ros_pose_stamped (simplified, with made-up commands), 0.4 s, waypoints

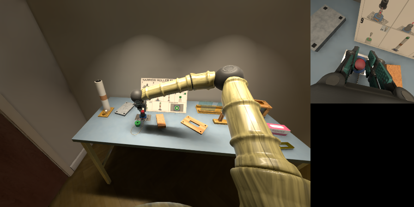R 836 -47 94, 54 -14 -83, -26 -97 -1, 28. Head -11 34. Camera 136 -17 609, 82 -16 -56, -19 -98 0
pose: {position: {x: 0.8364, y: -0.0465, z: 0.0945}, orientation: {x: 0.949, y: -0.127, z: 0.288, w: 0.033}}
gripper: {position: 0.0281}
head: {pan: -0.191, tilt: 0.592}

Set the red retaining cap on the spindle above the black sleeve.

pose: {position: {x: 0.8364, y: -0.0463, z: 0.0785}, orientation: {x: 0.950, y: -0.127, z: 0.282, w: 0.037}}
gripper: {position: 0.0198}
